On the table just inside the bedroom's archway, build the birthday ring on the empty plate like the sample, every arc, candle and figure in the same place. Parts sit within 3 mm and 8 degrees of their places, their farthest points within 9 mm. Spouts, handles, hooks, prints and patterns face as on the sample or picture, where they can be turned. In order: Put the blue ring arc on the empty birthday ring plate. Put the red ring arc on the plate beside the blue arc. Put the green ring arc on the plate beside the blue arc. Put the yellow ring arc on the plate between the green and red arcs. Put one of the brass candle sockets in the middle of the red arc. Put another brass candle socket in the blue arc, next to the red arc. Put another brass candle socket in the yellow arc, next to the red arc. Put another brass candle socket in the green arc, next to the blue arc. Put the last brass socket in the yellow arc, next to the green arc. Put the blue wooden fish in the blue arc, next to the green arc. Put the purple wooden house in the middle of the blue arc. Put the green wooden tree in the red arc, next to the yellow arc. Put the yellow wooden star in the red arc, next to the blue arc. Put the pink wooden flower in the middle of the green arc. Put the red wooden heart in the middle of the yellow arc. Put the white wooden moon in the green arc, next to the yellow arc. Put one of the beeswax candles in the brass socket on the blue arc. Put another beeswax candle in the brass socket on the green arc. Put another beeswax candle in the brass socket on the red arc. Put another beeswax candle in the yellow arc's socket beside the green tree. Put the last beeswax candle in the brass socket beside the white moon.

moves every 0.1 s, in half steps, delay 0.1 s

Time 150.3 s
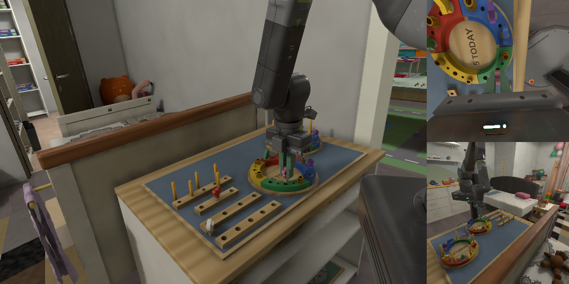C523 R542592402500600500563500422009e537443380

R503506499
R503506499
R501508498
R501508498
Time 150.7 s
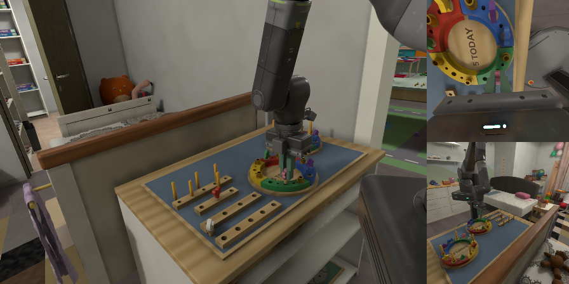C523 R542594402500600500564500423009e536445382

R501508498
R501508498
R501508498
R501508498
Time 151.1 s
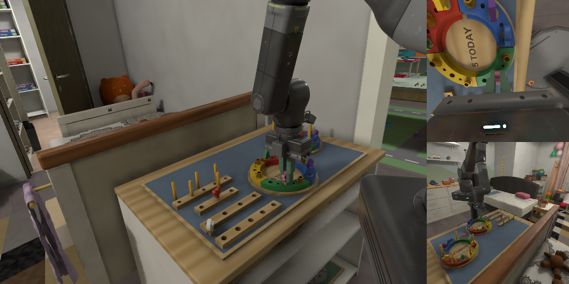C523 R542596402500600500564500423009e535447383

R501508498
R501508498
hold
hold
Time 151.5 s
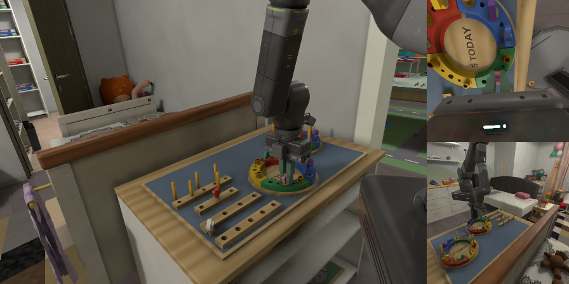C523 R542597402500600500564500423009e535448383

R501502498
R501500498500500500512
R501498498
hold
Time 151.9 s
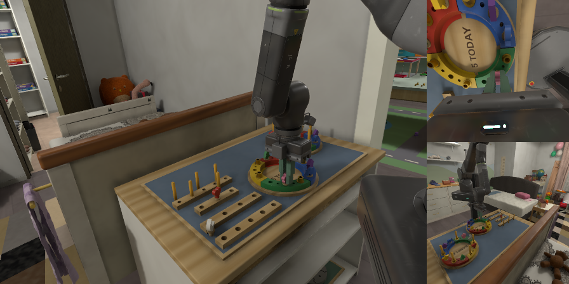C523 R542597402500600500564500423009e535447383

hold
hold
hold
R503496499
R503478499
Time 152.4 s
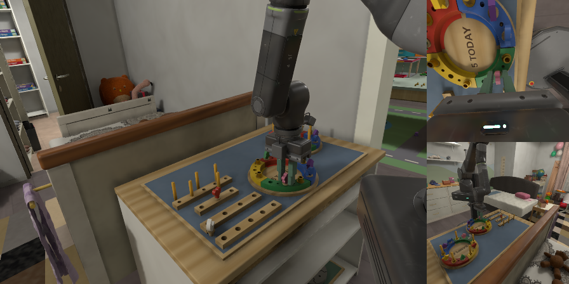C523 R542596402500600500564500423021e535447383

R498458499
R483448495500498500500
R462450494
R435468490500494500500
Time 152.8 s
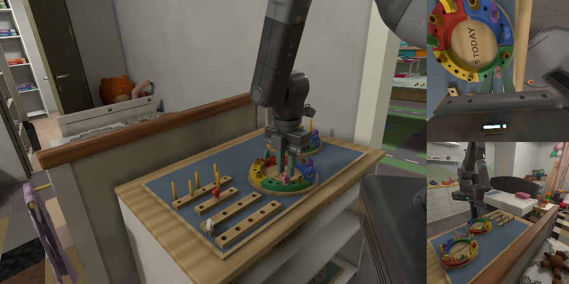C523 R541589402500600500565500424021e537441378

R415488486500490500500
R405502484500488500500
R404506486500486500500
R407508485499486502500
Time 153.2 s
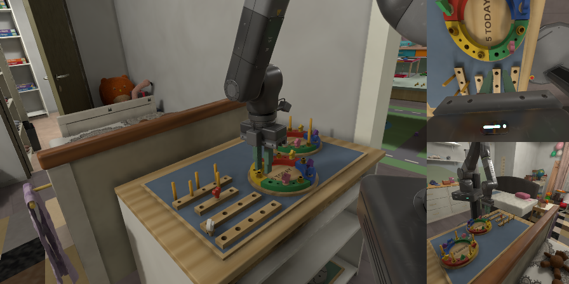C523 R521586399501600500570500429021e525440368

R410510484499486502500
R417508487499486502500
R429506489500488500500
R447508492500492500500
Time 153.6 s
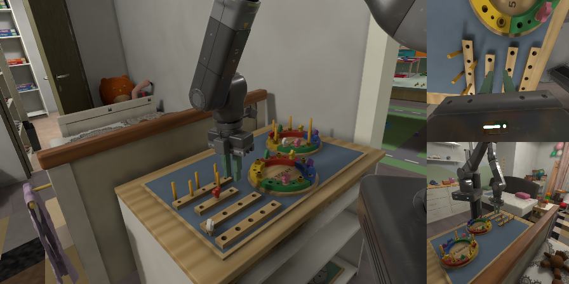C523 R501588396500600500578500437021e515444362

R462508494501494503500
R480506496
R494506498
R501506498500500500500
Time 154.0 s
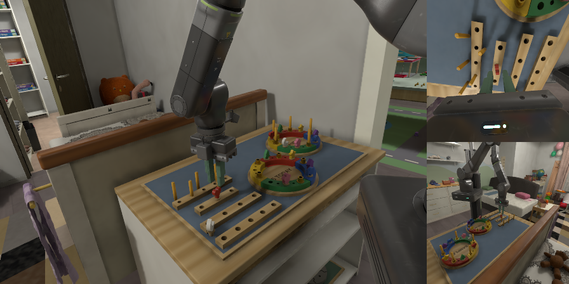C523 R494589395500600500580500440021e512446361

R503506499
R502502501
hold
hold
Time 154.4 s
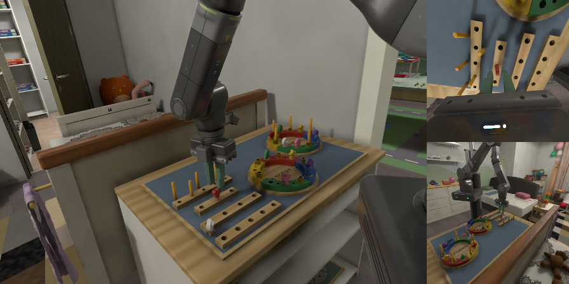C523 R494590395500600500580500440021e512447361

R502512501500498500500
R503526503
R503534503
R502534501
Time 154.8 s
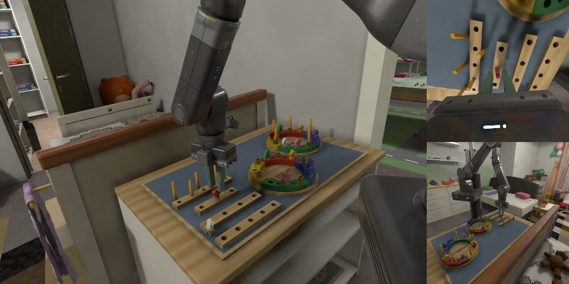C523 R494595396500600500580500440021e510451363

R501528498
R500518500
hold
R503502499
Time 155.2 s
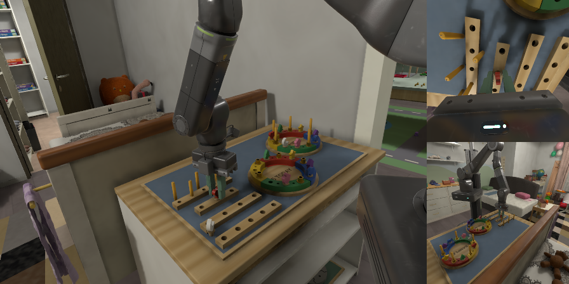C523 R494600396500600500580500440021e508455365

R501500498500500500479
hold
hold
hold
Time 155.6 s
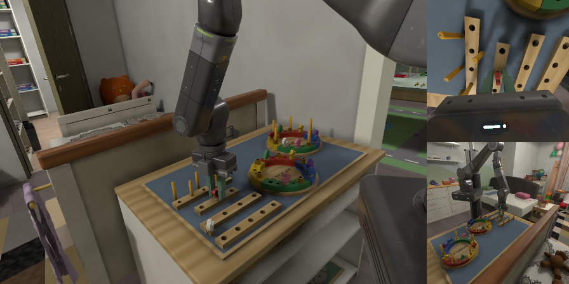C523 R494600395500600500580500440010e508455365

hold
hold
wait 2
R502480501
R502462501
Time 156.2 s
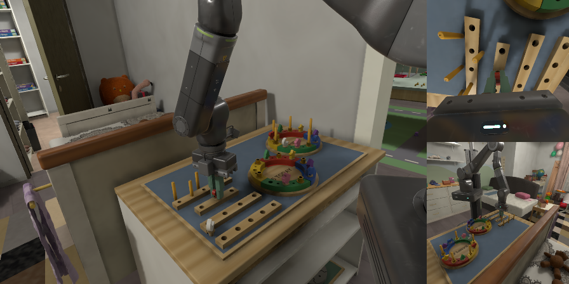C523 R494599396500600500580500440009e508454364

R503444499
R506438502
R527448524500502500500
R550466548500506500500
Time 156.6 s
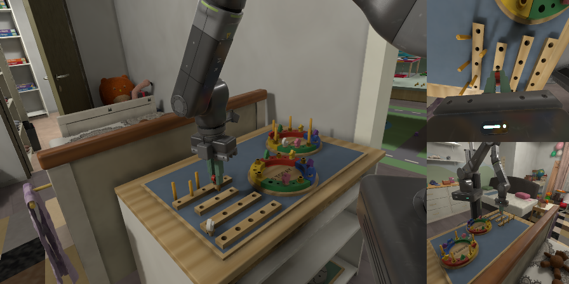C523 R497587398500600500580500440009e515444362

R565486560500512500500
R569500564500516500500
R569510564500518500500
R568512563500518500500
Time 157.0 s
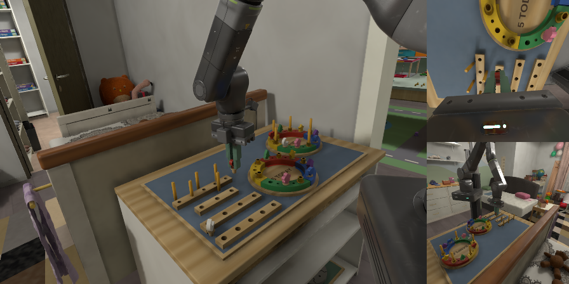C523 R511586412500600500573500431009e525444373

R560512556500518500500
R551512546501516498500
R538514534503512499500
R527514524502508501500
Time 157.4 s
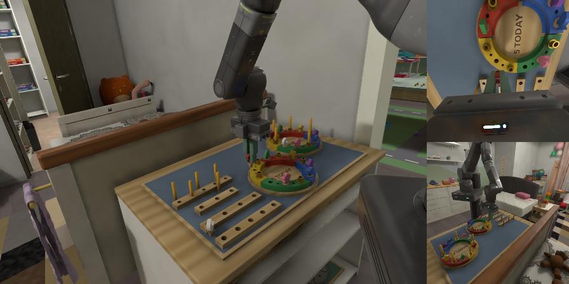C523 R522589422500600500564500423009e531448381

R515512510
R506506502500502500500
R501504498
R501504498
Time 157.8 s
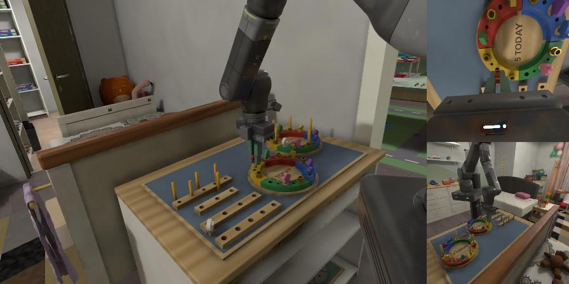C523 R524592424500600500562500422009e532450383

hold
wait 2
R501500498500498500500
R500504500500496500500
R500506500500496500500
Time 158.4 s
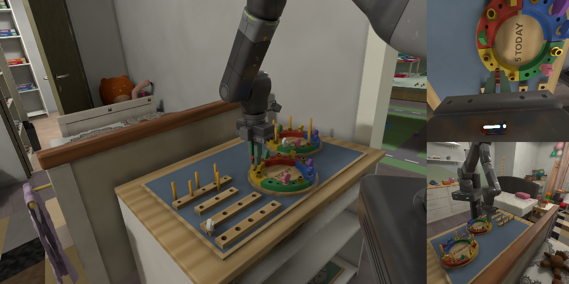C523 R524592424500600500563500423009e532451384

R500506500
R501506498
R501508498
R501508498
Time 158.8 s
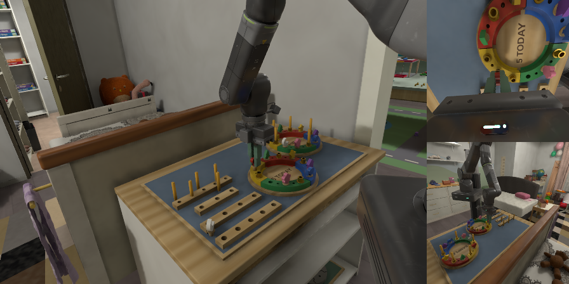C523 R524594424500600500564500423009e531452385

R501508498
R501508498
R501508498
R501508498
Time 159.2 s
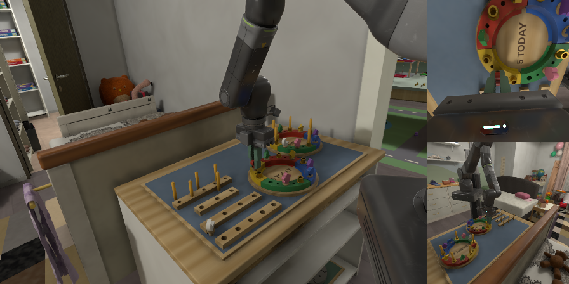C523 R524596424500600500564500423009e531453385

R501510498
R501508498
hold
hold
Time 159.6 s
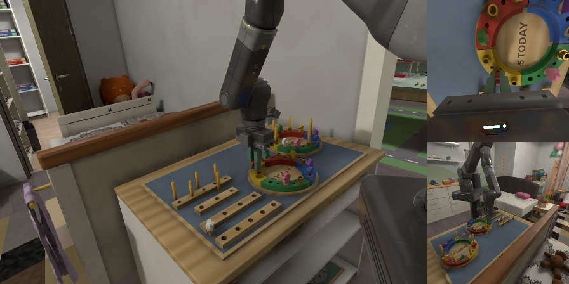C523 R524597424500600500564500423009e530454386

R501502498
R501498498500500500512
hold
hold
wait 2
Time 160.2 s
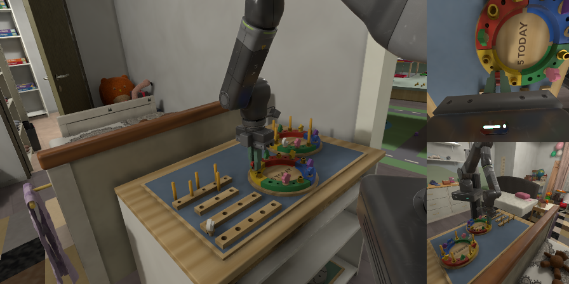C523 R524597424500600500564500423013e530454386

hold
R501494498
R501478498
R500460496
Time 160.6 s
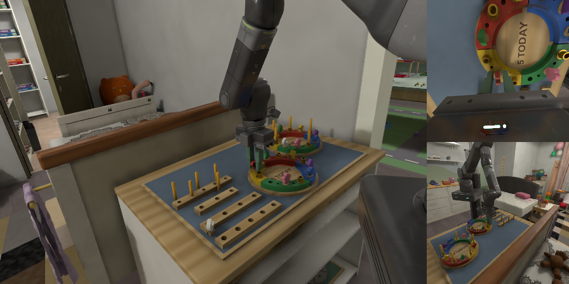C523 R524596424500600500564500423021e531452385

R492448482502498501500
R482450465500496500500
R469466443500492500500
R458486426500488500500
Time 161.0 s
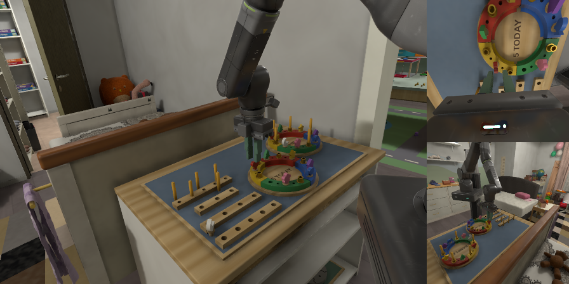C523 R521586419500600500566500425021e530444376

R456498416500482500500
R454502415500478500500
R454504415500476500500
R453504417499476502500
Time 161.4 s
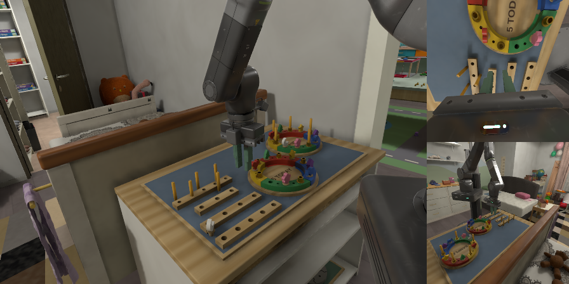C523 R512586403500600500575500433021e523442368

R455504418499474502500
R456504416500474500500
R455504418500474500500
R456504420497476501500
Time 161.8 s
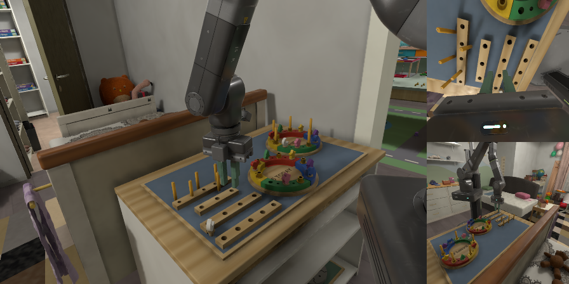C523 R500587382500600501587500451021e512441353

R461504429497480501500
R468506438500484500500
R476506452500488500500
R481506467499492502500
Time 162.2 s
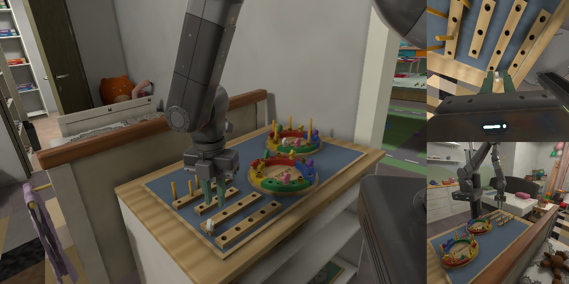C523 R492588368501600500593500465021e506441342

R490506483499496502500
R498506495
R502506501
R502504501
